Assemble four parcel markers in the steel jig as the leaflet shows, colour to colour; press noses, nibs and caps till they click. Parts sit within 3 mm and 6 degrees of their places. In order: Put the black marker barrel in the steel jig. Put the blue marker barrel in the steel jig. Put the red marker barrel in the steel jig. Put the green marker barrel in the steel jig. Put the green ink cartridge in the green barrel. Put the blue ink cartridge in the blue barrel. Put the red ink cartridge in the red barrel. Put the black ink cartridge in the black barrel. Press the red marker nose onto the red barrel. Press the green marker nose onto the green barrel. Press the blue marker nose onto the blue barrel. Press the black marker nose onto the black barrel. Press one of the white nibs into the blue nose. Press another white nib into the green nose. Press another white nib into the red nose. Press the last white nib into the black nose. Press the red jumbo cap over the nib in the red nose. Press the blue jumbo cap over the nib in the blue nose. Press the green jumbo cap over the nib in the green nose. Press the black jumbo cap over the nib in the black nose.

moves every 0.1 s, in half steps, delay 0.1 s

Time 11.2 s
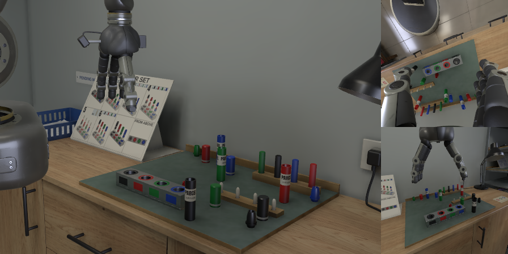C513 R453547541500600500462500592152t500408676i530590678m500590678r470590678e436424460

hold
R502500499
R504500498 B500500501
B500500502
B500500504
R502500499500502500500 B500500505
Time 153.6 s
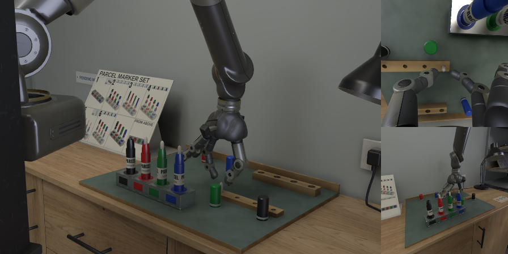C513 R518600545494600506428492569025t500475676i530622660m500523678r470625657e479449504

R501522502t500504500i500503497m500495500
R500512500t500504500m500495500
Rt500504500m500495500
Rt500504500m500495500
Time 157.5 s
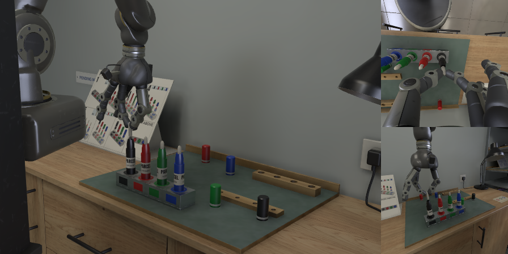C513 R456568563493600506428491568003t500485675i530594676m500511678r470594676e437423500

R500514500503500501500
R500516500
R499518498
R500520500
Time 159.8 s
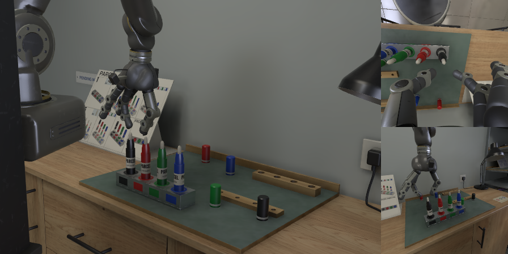C513 R461571568493599507428490568041t500467675i530611667m500532678r470614665e441425503

R564524569r500508493
R564526569i500506495r500505496
R566528570499500498500
R566528570i500502498
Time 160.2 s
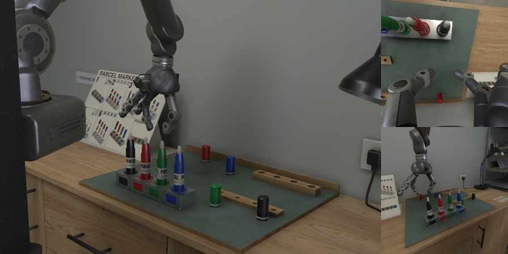C513 R477577586493600505427491568045t500465676i530623658m500533678r470625657e453439518

R565528571501500497500e526558552
R564526569501502497500
R564526569
R565528568501500497500
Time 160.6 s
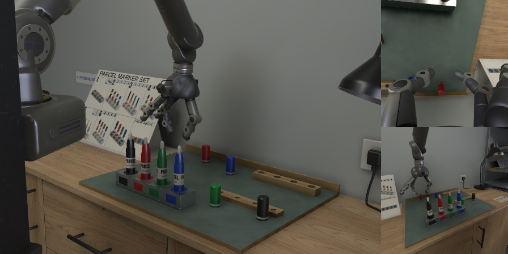C513 R490582599494600505428492569045t500465676i530625657m500533678r470625657e457449527

R566528570
R562528570501500497500
R558528563
R549526554501500497500
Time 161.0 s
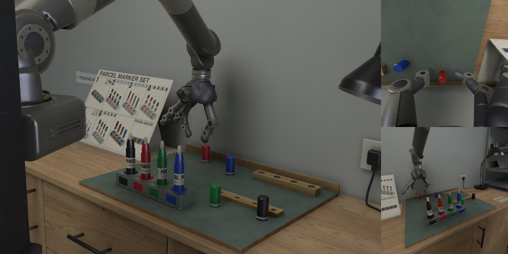C513 R504589615495600504428493569045t500465676i530625657m500533678r470625657e464468537

R534522537
R517516521
R507508510
hold
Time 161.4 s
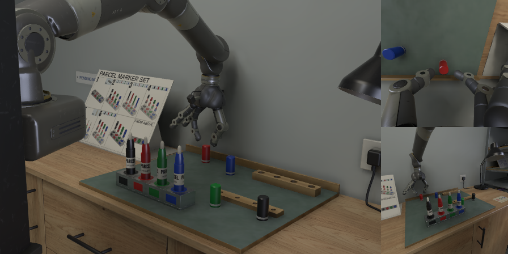C513 R511593622495600504428494569045t500465676i530625657m500533678r470625657e467483542

hold
R500500500
hold
hold
hold
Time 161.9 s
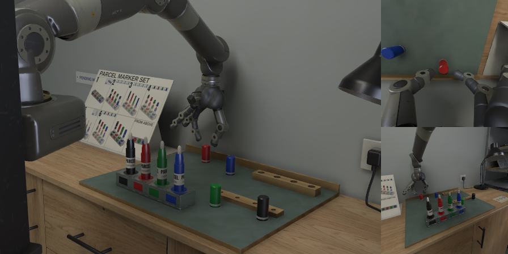C513 R511593622496600504428494569045t500465676i530625657m500533678r470625657e467483542

hold
R500516500t500504500m500496500
R500534500
R500536500t500504500m500496500
R500526500t500504500m500496500
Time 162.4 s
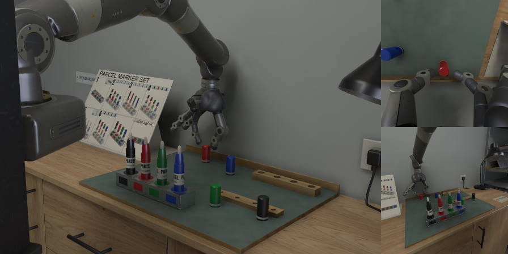C513 R511597622496600504428494569040t500467676i530625657m500531678r470625657e468486543

R500514500t500504500m500496500
Rt500504500m500496500
Rt500504500m500496500
Rt500504500m500496500
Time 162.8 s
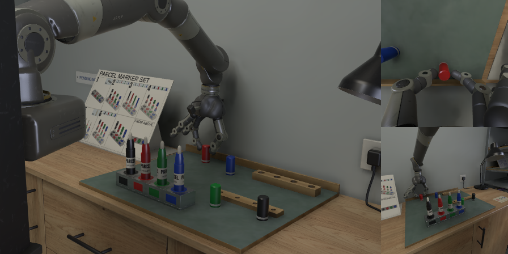C513 R511601622496600504428494569032t500471675i530625657m500526678r470625657e468488543

Rt500504500m500496500
Rt500504500m500496500
Rt500499500m500499500
Rt500514495i500496503m500478491r500496503
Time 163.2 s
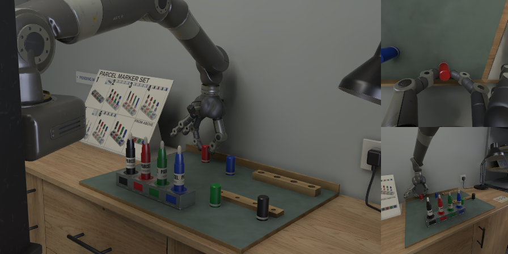C513 R511601622496600504428494569025t500475676i530625657m500523678r470625657e468488543

R500498500t500528487i500493506m500457476r500493506
R499484498t500539479i500493506m500446463r500493506
R495468494i500492506r500492506
R484452477500502500500t500538479i500492506m500447464r500492506
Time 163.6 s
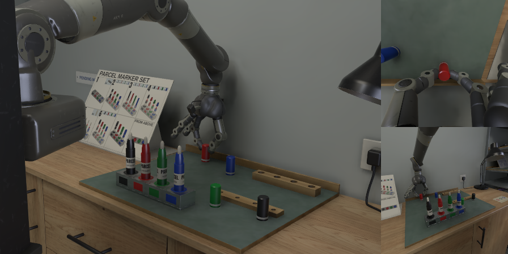C513 R511600622496600504428494569020t500477675i530619661m500520676r470619661e468487543

R473444455500504500500t500537480i500492506r500492506
R461446437500506500500i500492505r500492505
R452454423498506501500i500492505r500492505
R448458419498506501500i500492505r500492505
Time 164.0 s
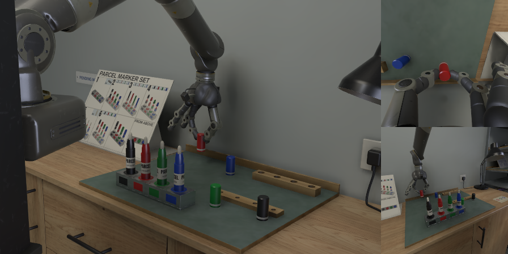C513 R505589613496600505430494571019t500477674i530610668m500520676r470610668e465468537

R449458420498506501500i500492505r500492505
R451460420498506501500i500492504r500492504
R451460420498506501500
R451460420496506502500
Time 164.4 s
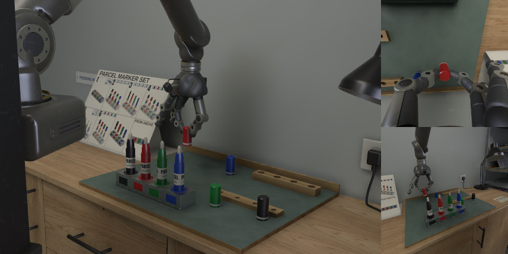C513 R494579595497600506433494574019t500477674i530601674m500520676r470601674e458448525

R451458420496506502500i500496502r500496501
R451460420499506503500
R451460420499506503500
R451458420498506501500
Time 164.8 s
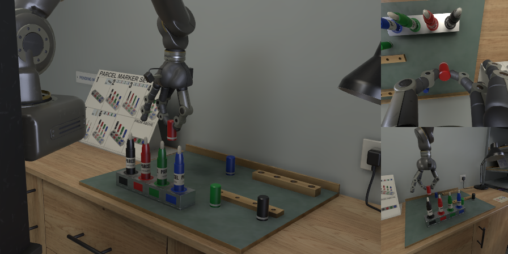C513 R483570577497600506436494577019t500477674i530596676m500520676r470595676e449433511

R450460422498504501500
R452464428496504502500
R459470436496506502500
R471484456
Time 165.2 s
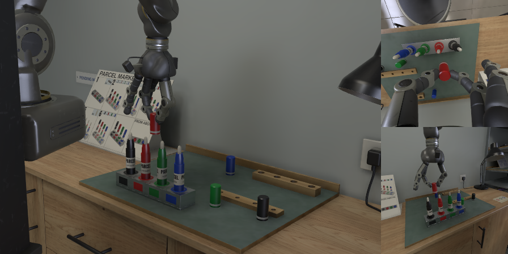C513 R472561559497600506439494579019t500477674i530594677m500520676r470594676e438422496

R484496477
R495502489
hold
hold
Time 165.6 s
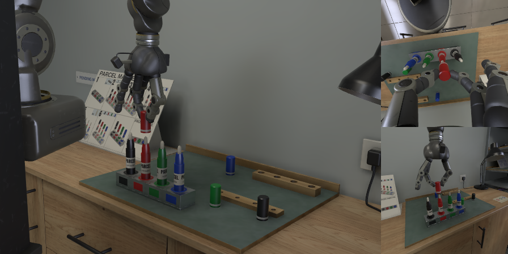C513 R467560552497600505441494580019t500477674i530594677m500520676r470594676e434419491

R500500500
hold
hold
hold
R500512500
